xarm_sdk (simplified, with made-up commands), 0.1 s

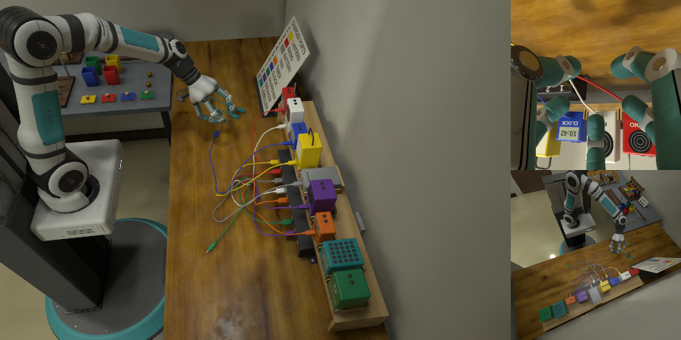R 517 251 118, 55 -26 -79, 82 35 45, 52, tips 0 -34 147, 32 -10 147, 20 27 147, -20 27 147, -32 -10 147. Base. Camera 509 -632 906, 9 62 -78, 99 -13 1
arm.set_servo_cartesian([517.3, 251.2, 118.5, 150.4, 23.9, 100.0])
arm.set_gripper_position(277)
arm.move_thumb(0.0, -34.0, 146.7)
arm.move_index(32.2, -10.3, 146.9)
arm.move_middle(19.9, 27.2, 146.7)
arm.move_ring(-19.7, 27.2, 146.8)
arm.move_little(-32.4, -10.2, 147.1)
base.move(0.0, 0.0, 0.0)

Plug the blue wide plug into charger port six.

arm.set_servo_cartesian([513.0, 252.3, 115.8, 149.8, 15.1, 85.3])
arm.set_gripper_position(276)
arm.move_thumb(0.0, -34.1, 146.7)
arm.move_index(32.3, -10.2, 146.9)
arm.move_middle(20.3, 27.3, 147.0)
arm.move_ring(-19.8, 27.2, 146.8)
arm.move_little(-32.5, -10.2, 147.1)
base.move(0.0, -0.1, 0.0)
